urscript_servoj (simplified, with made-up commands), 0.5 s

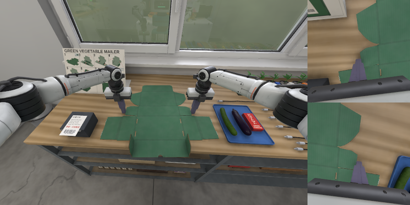R joints 79 27 -93 54 87 -77 28, 600 -242 13, 0 1 -100, 0 -100 -1, 0. L joints 82 20 -99 54 91 -76 35, 598 182 20, 1 0 -100, 1 -100 0, 0. Torso joints 328. Base. Head 0 45. Camera 151 0 539, 71 0 -71, 0 -100 0
right: servoj([1.3801, 0.4647, -1.6287, 0.9375, 1.5223, -1.3494, 0.4806])
right: rq_move(255)
left: servoj([1.4351, 0.3564, -1.7257, 0.9477, 1.5828, -1.3271, 0.6065])
left: rq_move(255)
set_torso([0.328])
set_base([0.000, 0.000, 0.0000])
set_head([-0.0006, 0.7871])

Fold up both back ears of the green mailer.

right: servoj([1.3707, 0.4536, -1.6266, 0.9222, 1.5278, -1.3395, 0.4704])
left: servoj([1.5045, 0.2952, -1.7116, 0.9426, 1.6301, -1.3968, 0.6531])
set_torso([0.331])
set_base([0.000, 0.000, 0.0001])
set_head([0.0013, 0.7865])
